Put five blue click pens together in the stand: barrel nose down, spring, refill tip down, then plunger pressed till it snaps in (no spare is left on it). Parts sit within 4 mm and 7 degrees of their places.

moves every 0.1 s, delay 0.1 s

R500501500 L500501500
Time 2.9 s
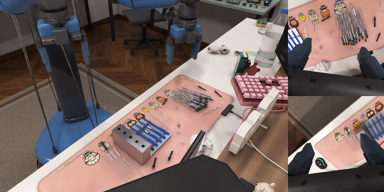C540 R447581379500600500593500536094e386547425 L536601422500600500593500536094e474554472

B501500502
B505500508
B511499517
B517499526
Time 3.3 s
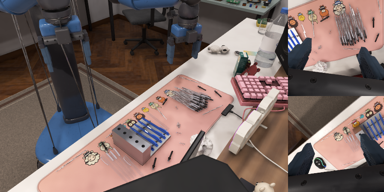C540 R449581379500600500593500537094e387547425 L537601424500600500593500537094e475554472

B521499533
B525500539
B529500544
B531499548
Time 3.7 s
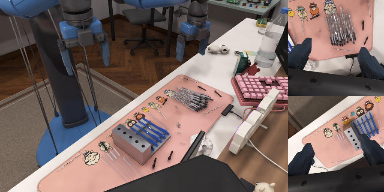C540 R466581376500600500587500548094e400547413 L549601431500600500588500548094e481554472

B532499551
B533500552
B534500552
B532499551
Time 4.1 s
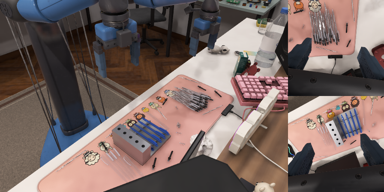C540 R486581375500600500580500560094e413547404 L560601442500600500580500560094e487554472

B530499549
B528500544
B525500538
B520499532
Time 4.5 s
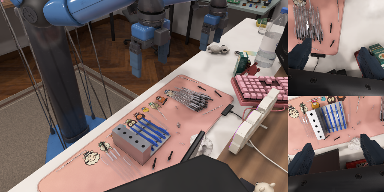C540 R509581378500600500570500572094e434547394 L572602455500600500570500572094e495554474

B515499525
B511500517
B506500509
hold
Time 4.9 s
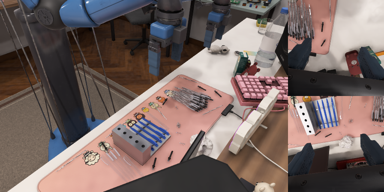C540 R517581380500600500566500576094e441547392 L575602460500600500566500576094e497554475

hold
hold
hold
hold
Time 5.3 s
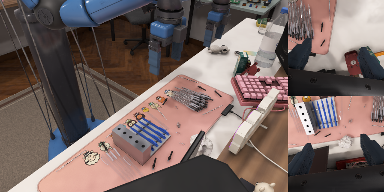C540 R516581380500600500565500576094e441547392 L575601461500600500565500576094e497554475

hold
hold
R500505500e501503500 L500505500e500504500
R499510500e501509500 L499510500e500510500
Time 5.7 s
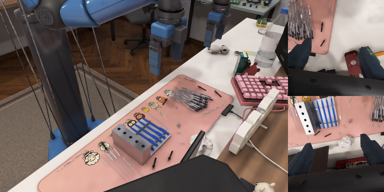C540 R517581380500600500565500576094e441547392 L575602461500600500565500576094e497554475

R499516500e501516500 L499516500e500516500
R500522500e500520500 L500522500e500520500
R500527500e500521500 L501527500e500521500
R500526500e500521500 L500526500e500521500
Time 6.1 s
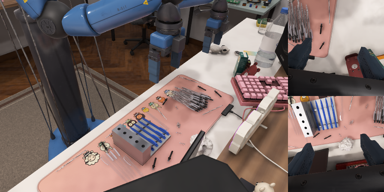C540 R516591380500600500565500576094e441556392 L575611461500600500565500576094e497562475

R500523500e501520500 L500522500e500521500
R500522500e501520500 L500522500e500521500
R500522500e501520500 L500522500e500520500
R500520500e501519500 L500520500e500520500
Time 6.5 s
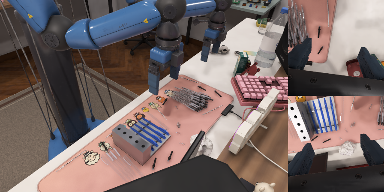C540 R516601380500600500565500576094e441565392 L575621461500600500565500576094e497572475

R500519500e501519500 L500520500e500520500
R500520500e501520500 L500520500e500520500
R500521500e501520500 L500521500e500520500
R500522500e501520500 L500522500e500520500
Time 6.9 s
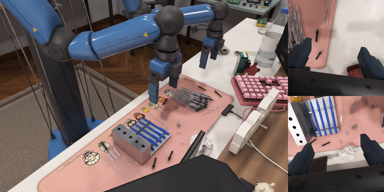C540 R517608380500600500565500576094e441572392 L575629460500600500565500576094e497578475

R500521501e501520500 L500521500e500520500
R500520501e501520500 L500520500e500520500
R500519500e501520500 L500519500e501520500
R500515500e502519500 L500515500e501520500
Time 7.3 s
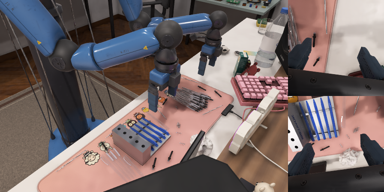C540 R517617380500600500565500576094e441581392 L575637460500600500565500576094e497587475

R499509500e502513500 L500509500e501514500
R500504500
hold
hold
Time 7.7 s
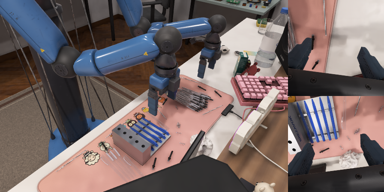C540 R517620380500600500565500576094e441586392 L575640460500600500565500576094e497593475

R499502500
hold
R499502499500499500500 L498502499500501500500
R498504498500496500500 L494502496500504500500
R496505497500491500500 L487502491500508500500
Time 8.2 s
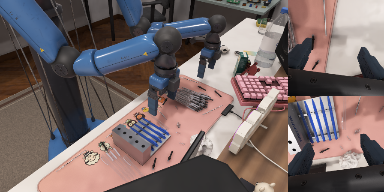C540 R516621380500600500564500577094e441586392 L574641460500600500567500575094e496593475

R494506495500483500500 L478503483500516500500
R494507494500476500500 L469503475500523500460
R493509494499469501500 L463503470500528500460
R492509494499465501500 L459503468500530500460
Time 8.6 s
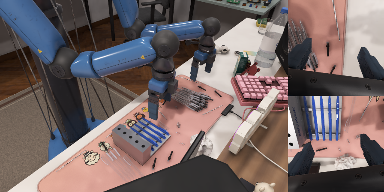C540 R514623378500600500545500589094e439587392 L566641453500600500581500558094e490595474

R493508494500464501500 L457504467500531500460
R494507494500465501500 L458505467499531500460
R493507494499464501500 L458505467499531501465
R493507494499464501500 L459505468500531501500
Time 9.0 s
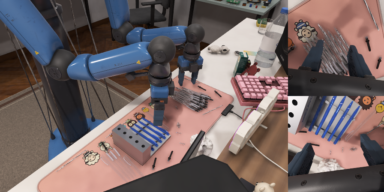C540 R511626375498600499486501599094e436589391 L545642437500600500600500509035e475598476

R494507494500464501500 L461506469500531500500
R495507494500464501460 L465507472499528500500
R494508495500464501460 L472508478499524501500
R494508495500464502460 L480508484500518501500
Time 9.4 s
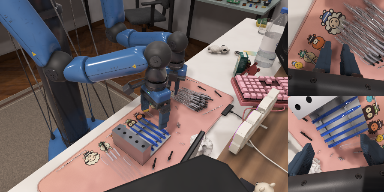C540 R509628373498600497442501581094e434590391 L530644426500600500595500470022e470599477

R494507495500464502500 L488508490500511500500
R494507495500464501460 L494506495499505500500
R494507495501464501460 L498504498
R494507495501464502460
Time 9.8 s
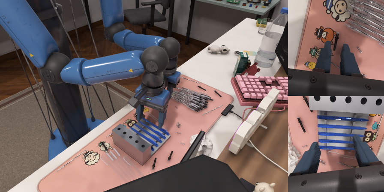C540 R506631371498600497408499539059e431591391 L524647421500600500588500452022e469599478

R494507495500464502467 L500501500500500500500
R494507495500464502500
R494507494500464502500
R494508495501465502500
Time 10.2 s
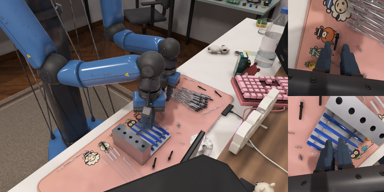C540 R503634368496600496403496478012e429592390 L524647421500600500588500452022e469599478

R494508495501466502500
R495507495501469502500
R496506496500475502500
R497506497500482501500
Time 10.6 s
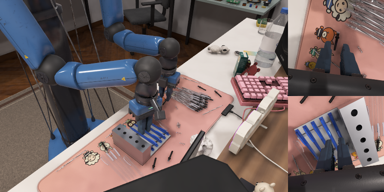C540 R501637366496600495421494439012e427592390 L524647421500600500588500452022e469599478

R497506497500489501500
R497505498500495500500
hold
R500501500500500500500
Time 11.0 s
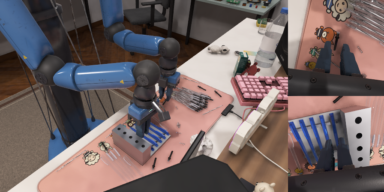C540 R499639365495600494434493425012e426593390 L524647421500600500588500452022e469599478

R500501500
hold
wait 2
R500502500 L500502500
hold
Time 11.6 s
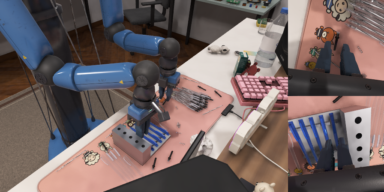C540 R499639365495600494434493425012e426593390 L524647421500600500588500452022e469599478

hold
hold
R499510500 L499506499
R499519499 L499511499500499500500
R499520499 L499513499
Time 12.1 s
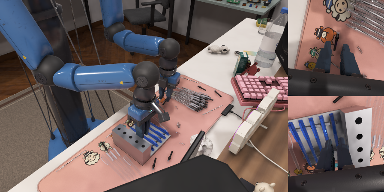C540 R499640365495600494434493425012e426593390 L524648421500600500588500452022e469599478

R499516499 L499512499
R499513500 L500510499
R499511500 L500508500
R500508500 L500505500
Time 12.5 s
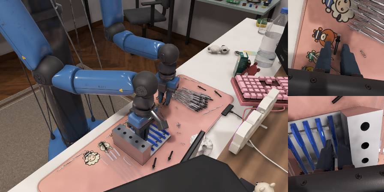C540 R499648364495600495434493425012e425593390 L523653420500600500588500453022e468599478

R500505499500500500488 L500504500500500500478
hold
hold
hold
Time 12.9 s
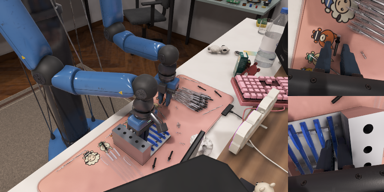C540 R499650364495600495434493425012e425593390 L523654420500600500588500453022e469599478

hold
hold
R500500500 L500503500
R501494501 L500500500
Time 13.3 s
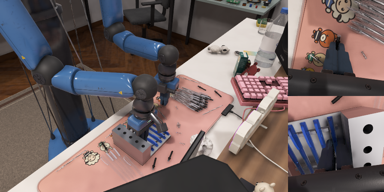C540 R499650364495600495434493425009e425593390 L523654420500600500588500453005e468599478

R501486501499501499500 L501496500500502500500
R502473499494503497500 L504492497500508500500
R503463497487506494500 L507490493500515500500
R503460495478510491500 L510491488500521500500
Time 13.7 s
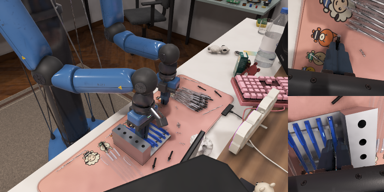C540 R499640364499599488432490428009e423594392 L524651419500600500584500445004e470598477

R503462492472513488500 L515493484500525500500
R503468490469515486500 L518496481500527500500
R502475488468515486500 L519498480500528500500
R501480488467515486500 L519500479500529500500
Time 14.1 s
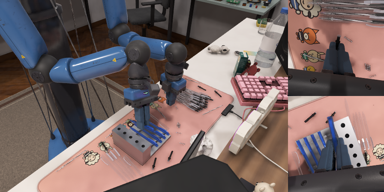C540 R501625360509585448416478450009e418596398 L531648412500600500557500418004e478597469

R500482488467515486500 L520502479499529500500
R500485488468515486500 L519503479499528500500
R499488489468515486500 L518504480500527499500
R499490489468514486500 L516506483500525499500
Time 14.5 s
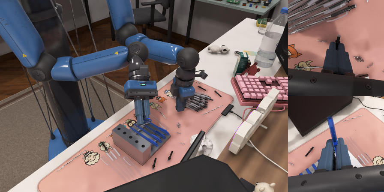C540 R500617355507548413404480482009e418596401 L539649403499600500517500401004e486594460

R499492490470514487500 L514507486499522500500
R499495491475512489500 L510507490499518500500
R499498492481509491500 L506508494500514499500
R499502492488505494500 L502508497500508499500
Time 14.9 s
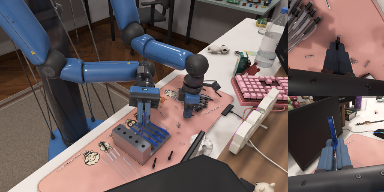C540 R500614351495512401400494504009e425594402 L544651398499600500489500401004e490592456

R500503493494503497500 L500507499500503500500
L500504500500501500500
hold
hold
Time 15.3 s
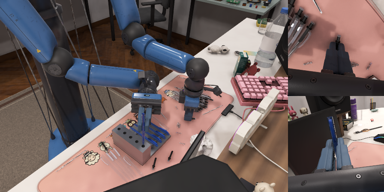C540 R500614349490500401401500510009e430592402 L545653397500600500481500402004e490592455

hold
hold
R500505500
R500508500499500500500
R500509500
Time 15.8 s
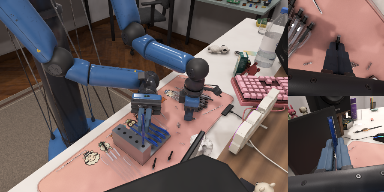C540 R500615349490500401400500510009e430592402 L545653397500600500481500402004e490592455

R500511501
R500516501
R500520500
R500522500501500500500
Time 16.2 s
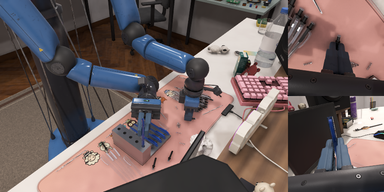C540 R500622349490499401400500510009e433591402 L545653397500600500481500402004e490592455

R500521500
R500517500
R500511500500500500510 L500501500500500500518
R500506500500500500506
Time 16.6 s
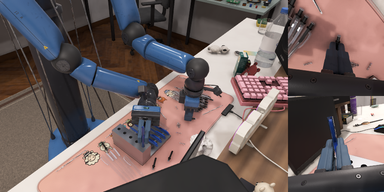C540 R500628349490499400400500510009e438588402 L545654397500600500481500402004e490592455

hold
hold
hold
hold
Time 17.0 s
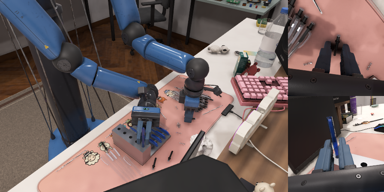C540 R500629349490500400400500510015e438588402 L545653397500600500481500402022e490592455

R501501501 L500500500
R501500506501500500500 L500495500
R502500512503499501500 L500488501
R503501516510495504500 L503478506
R503502517518491508497 L507469514500500500518
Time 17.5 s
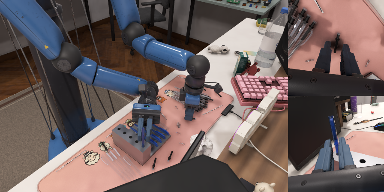C540 R501629352492504400400498508015e437589403 L545649397500600500481500402022e490592455

R503504516524488510500 L512467525
R504507514528486511500 L517470535
R504508511530485512500 L521483541
R504509509530484512500 L523498543
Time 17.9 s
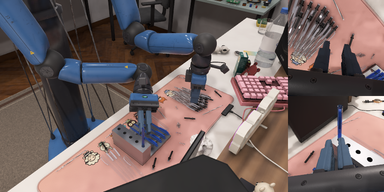C540 R502631359506541409402484486012e422595403 L552635409500600499481500402034e491592459

R503509509531484512500 L520508537
R502509509531485513500 L515512529
R500509509531485513500 L510509519
R500509509531484513500 L506504511
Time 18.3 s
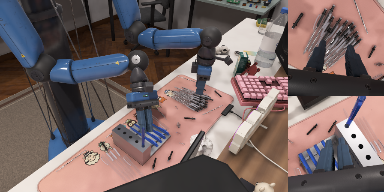C540 R503634363513583445415481452012e416596398 L560639425500600500481500402040e492593465

R499508509531485512500 L503501505
R499507508529486511500 L501501502
R499506507524488510500
R499505507519490508500
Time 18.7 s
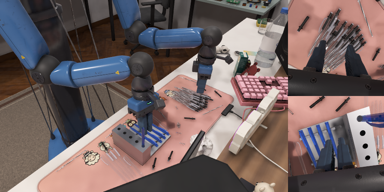C540 R503637366505599487430494429012e423594393 L561639426500600500481500402040e492594466

R499505506513494505500
R499505505507497503500
R499504503
hold
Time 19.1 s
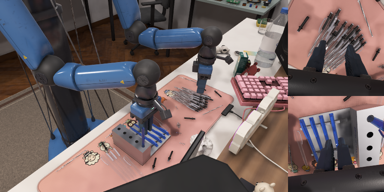C540 R502639368500600500434500424012e426593390 L561639426500600500481500402040e492594466

hold
hold
R501511500
R501519500
R500520500
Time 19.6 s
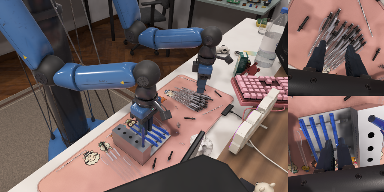C540 R503640368500600500434500425012e426593390 L561639426500600500481500402040e492593466

R500517500
R500514500
R500511500
R500507500
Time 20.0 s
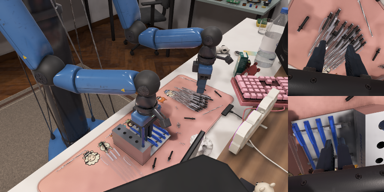C540 R503648368500600500434500425012e426593391 L561639426500600500481500402040e492594466

R500505500500500500488
R500503500
hold
hold
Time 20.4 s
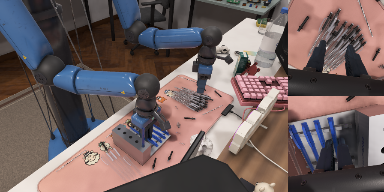C540 R503650368500600500434499425012e426593391 L561639426500600500481500402040e492594466

hold
hold
R500500500
R500494500
R500487500499500499500
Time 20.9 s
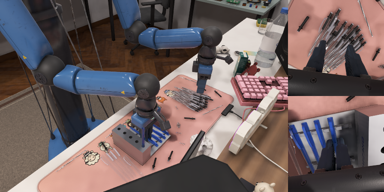C540 R503649368500600500434500425009e426593391 L561639426500600500481500402040e492594466

R500480498494503497500
R500475496486507494500
R500471493478510490500
R499471490472513487500
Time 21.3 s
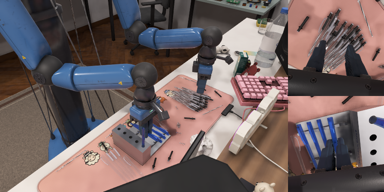C540 R503641367505599489430495428009e423594393 L561639426500600500481500402040e492594466

R499473489469514486500
R498475488468515486500
R498476488468515486500
R497478488468515485500
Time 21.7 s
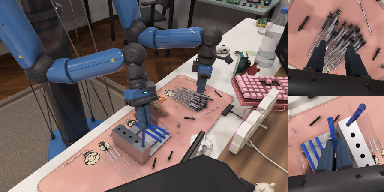C540 R502628363516582445415483449009e414597398 L561639426500600500481500402040e492593466

R495480489468515485500
R493481489468514486500
R493483490469514487500
R492486491471514487500
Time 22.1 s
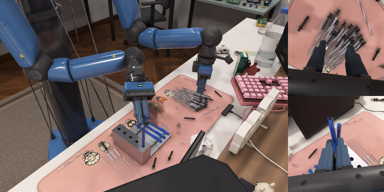C540 R499618357512538408403486481009e414597402 L561639426500600500481500402040e492594466

R492490492475511488500
R493494493480508491500
R493498494488506495500
R495501495494504497500
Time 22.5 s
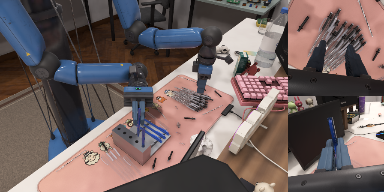C540 R496614354501503400400498499009e419596402 L561639426500600500481500402040e492594466

R497503497
hold
hold
hold
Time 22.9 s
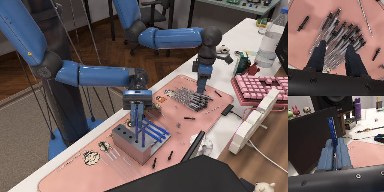C540 R495614353498500400400500502009e419595402 L561639426500600500481500402040e492594466

R500504500
R499507500
R500509500
R500511500
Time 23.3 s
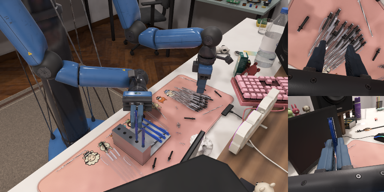C540 R495616353498500400400500502009e420595402 L561639426500600500481500402040e492594466

R500515500
R500520500
R500522501
R500522500
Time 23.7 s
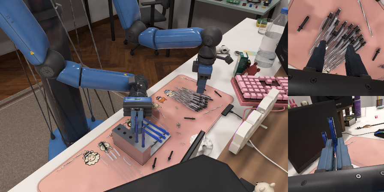C540 R495624353498499400400500502009e423594403 L561639426500600500481500402040e492594466

R500517500
R500511500501500500510
R500506501501500500506
hold
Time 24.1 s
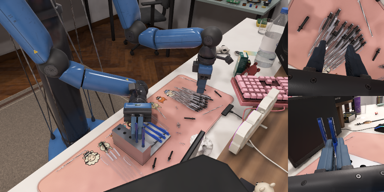C540 R495628353498500400400500502009e425594403 L561639426500600500481500402040e492594466

hold
hold
R500500503
R500500506500499500500
